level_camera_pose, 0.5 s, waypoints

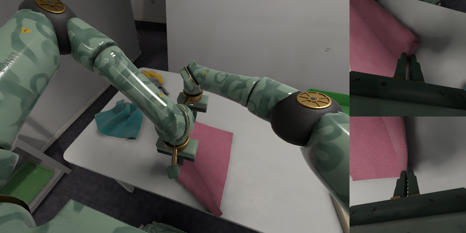R 76 458 371, 8 100 -4, -95 9 30, 4. L 15 452 184, 9 100 -2, -95 9 31, 8. Base. Head 18 50. Camera 514, 0 77 64, 100 0 0
R519615343508600496405509530004 L504613296509600498405509531008 B500500500 E500500

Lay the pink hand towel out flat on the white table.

R511622345501600500405501530000 L495620299501600500405501531006
